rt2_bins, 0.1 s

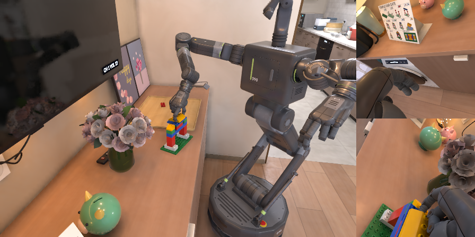R 442 -173 159, 5 -7 -100, 89 46 2, 38, tips 14 11 116, 14 82 115, 7 44 63, -10 42 56, -22 41 51. L 358 420 327, 0 -1 -100, -100 0 0, 77, tips 15 0 124, 24 -93 126, 6 -93 125, -10 -40 66, -21 -39 60. Base. Camera 983 671 692, -47 -75 -47, -84 54 0

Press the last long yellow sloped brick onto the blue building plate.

0 128 127 126 128 128 128 194 128 128 128 128 128 128 128 128 128 128 128 128 128 128 128 128 128 128 128 128 128 50 128 128 128 128 128 128 128 128 128 128 128 128 128 128 128 128 128 128
